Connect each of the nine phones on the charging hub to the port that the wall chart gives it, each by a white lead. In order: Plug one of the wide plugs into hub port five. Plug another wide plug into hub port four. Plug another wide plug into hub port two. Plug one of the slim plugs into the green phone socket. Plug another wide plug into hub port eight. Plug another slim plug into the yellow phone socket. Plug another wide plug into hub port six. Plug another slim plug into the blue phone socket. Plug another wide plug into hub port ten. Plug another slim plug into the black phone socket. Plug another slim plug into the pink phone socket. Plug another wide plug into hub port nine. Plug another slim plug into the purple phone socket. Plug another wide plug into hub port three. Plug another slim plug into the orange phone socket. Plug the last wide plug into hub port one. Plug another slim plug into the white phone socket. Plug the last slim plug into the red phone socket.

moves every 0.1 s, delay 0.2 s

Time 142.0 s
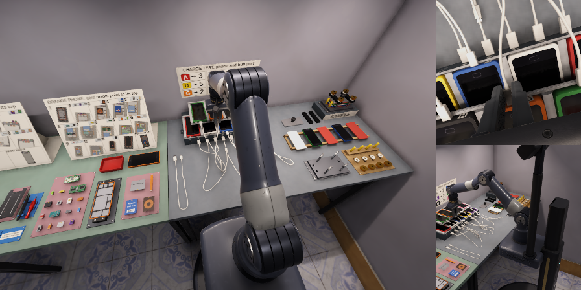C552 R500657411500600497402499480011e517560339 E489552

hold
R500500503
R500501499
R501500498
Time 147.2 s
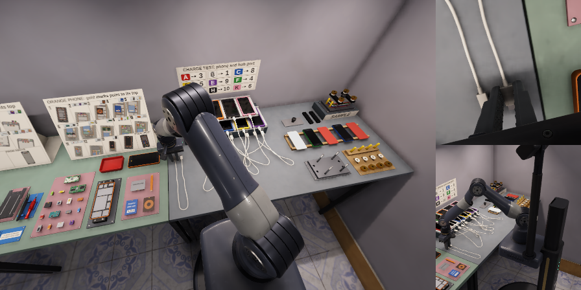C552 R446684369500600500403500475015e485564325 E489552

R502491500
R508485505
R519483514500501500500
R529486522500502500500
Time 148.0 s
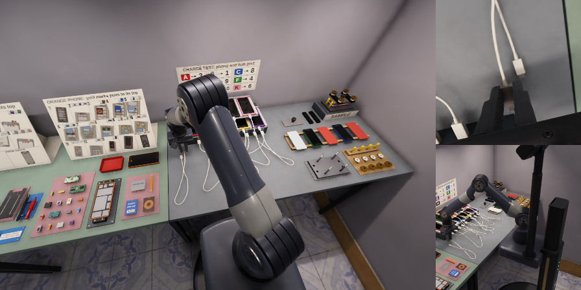C552 R459677380500600499402500478015e493560328 E489552

R509501506
hold
hold
hold
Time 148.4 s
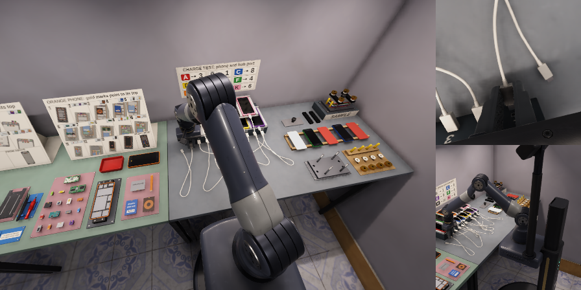C552 R466678385500600500402500480015e498561332 E489552

hold
R500499501
R499499503
R499499504
R500500505
R500499506
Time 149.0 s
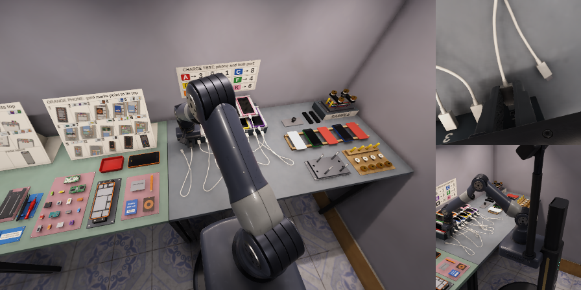C552 R465678386500600500402500480015e497562332 E489552

R499499508
R499499510
R498499511
hold
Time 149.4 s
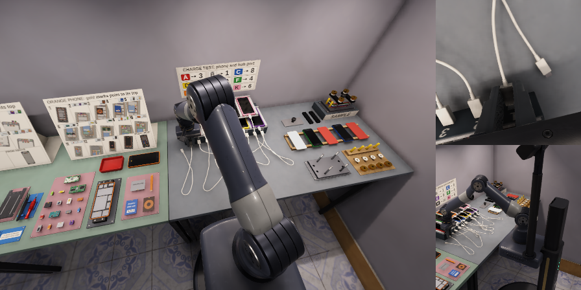C552 R465678389501600499402500480015e497564334 E489552

hold
hold
R500500502
R501500498
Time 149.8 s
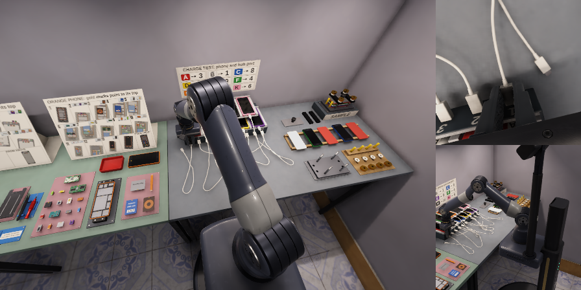C552 R465678390501600498402500480015e497565335 E489552

hold
R501499498
hold
hold
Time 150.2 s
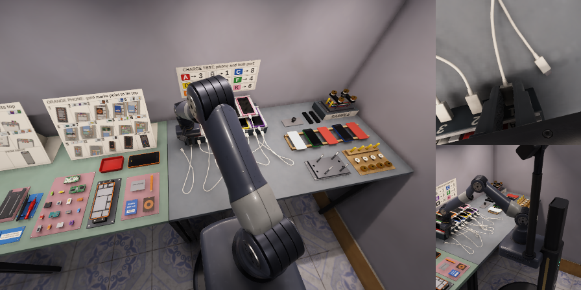C552 R465678389500600500402500480015e497564333 E489552

R501499498500500500510
R501499498500500500508
hold
hold
R500495499500498500500
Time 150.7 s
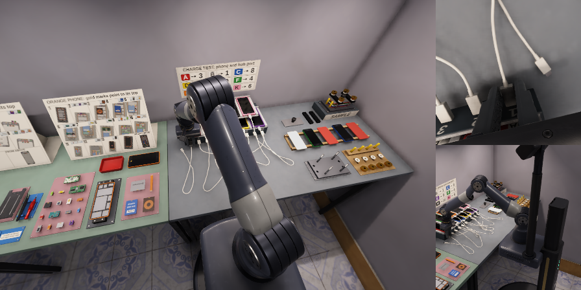C552 R465678389500600500402500480023e497564333 E489552

R497487497500496500500
R491484494500490500500
R485489491500482500500
R481495489500477500500
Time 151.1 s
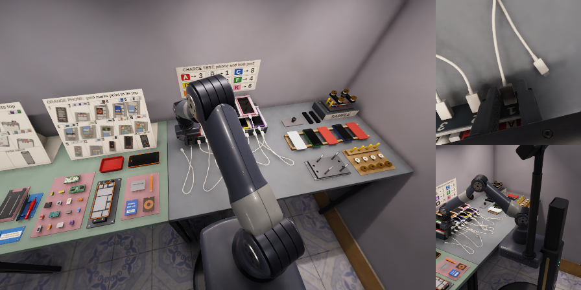C552 R463675388500600500403500475023e497561331 E489552

R479498488500477501500
R484499490500483501500
R493500494500492500500
hold
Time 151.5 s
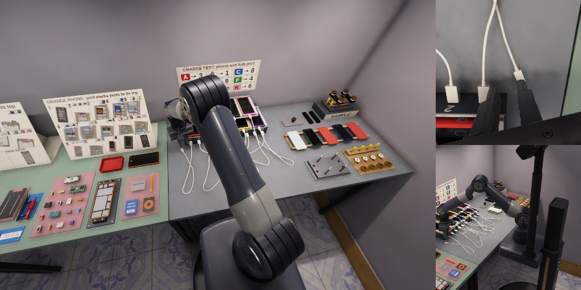C552 R456673384500600500414500448023e493561329 E489552

hold
R502499500
hold
R501502499500501500495
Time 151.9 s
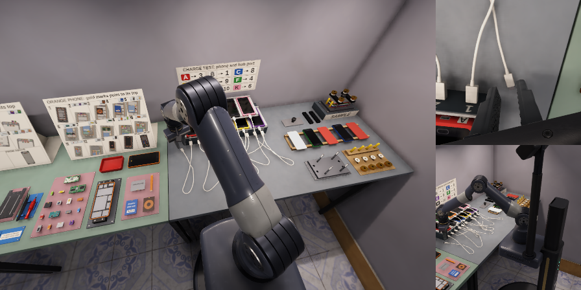C552 R454673383500600500418500442023e492561328 E489552

R501515498500502500500
R501528498500503500500
R501525499
R500515499
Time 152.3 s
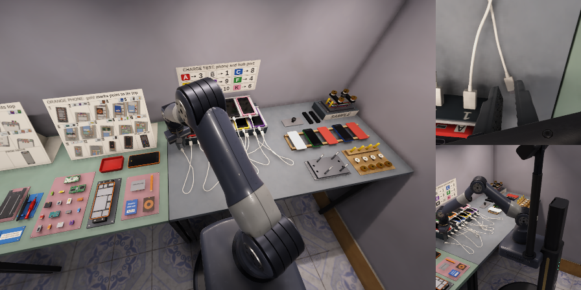C552 R454680383500600500417500445018e491565330 E489552

R501506499
hold
hold
R501500499500500500482
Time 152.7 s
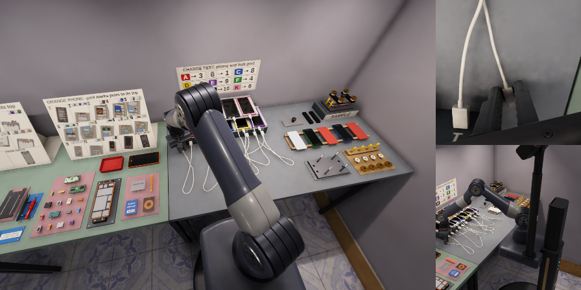C552 R454684383500600500417500445018e490567332 E489552

hold
hold
hold
R502497500
R502492500
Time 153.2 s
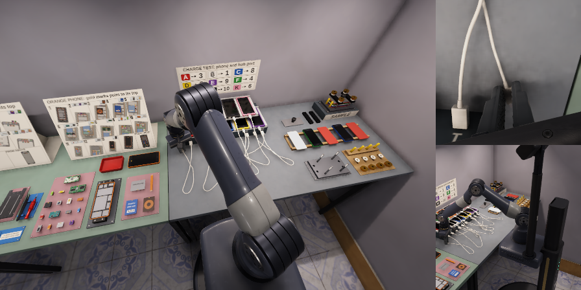C552 R454684383500600500417500445011e490567332 E489552

R506482501500501500500
R514472502500502500500
R523464504500505500500
R530461507500509500500
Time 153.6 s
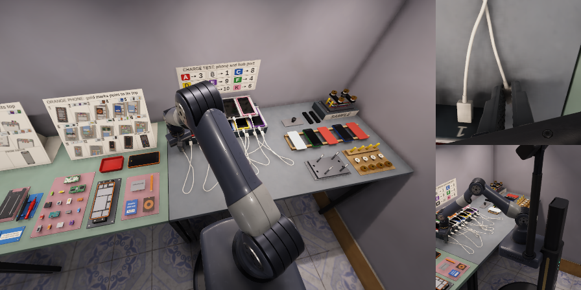C552 R455680383500600500416500445011e491565331 E489552

R534461507500511500500
R535460507500512500500
R536466508500511500500
R537476508500510500500
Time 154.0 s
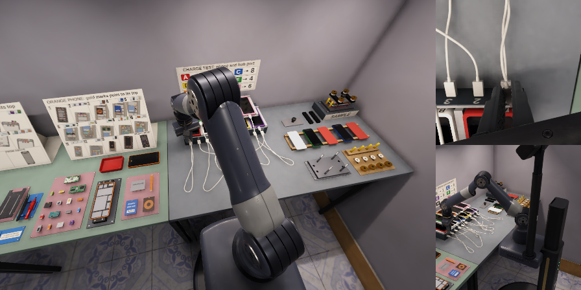C552 R466664386500600500410500456011e501554327 E489552

R535487507500509500500
R530496506500508499500
R524510506500507499500
R518527504500506500500
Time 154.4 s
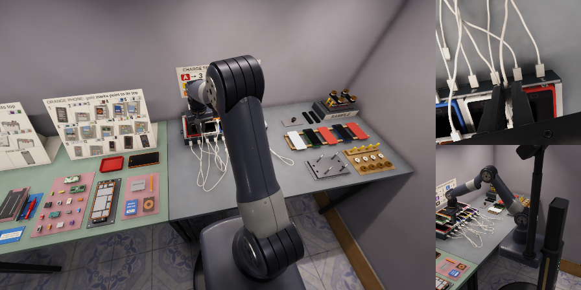C552 R483653390499600500404500472011e511548325 E489552

R513535502500505500500
R509534501
R506523501
R503510500
